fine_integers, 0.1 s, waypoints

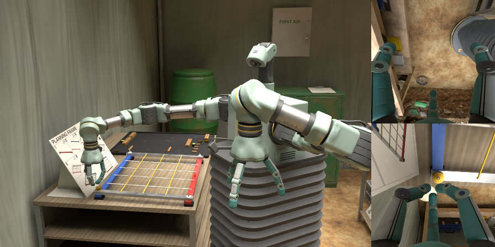R 612 -396 88, 0 0 -100, -45 89 0, 11, tips 0 -13 147, 11 7 147, -12 6 147. L 383 417 327, 0 0 -100, 0 -100 0, 142, tips 0 82 147, 71 -41 147, -71 -41 147. Base. Camera 904 1159 743, -41 -87 -26, -90 43 -2
61209,-39640,8803,-7249,30567,74,1087,0,-1346,14703,1126,711,14681,-1189,645,14705,38253,41653,32735,31402,10,-31,14210,0,8200,14657,7107,-4106,14653,-7107,-4104,14654,0,0,0

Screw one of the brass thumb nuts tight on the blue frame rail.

61123,-39821,8803,-8711,30197,73,2244,0,-2146,14703,1926,1111,14681,-1889,1045,14705,38295,41641,32724,31408,15,-12,14210,0,8201,14657,7108,-4107,14653,-7107,-4104,14654,-49,-18,1
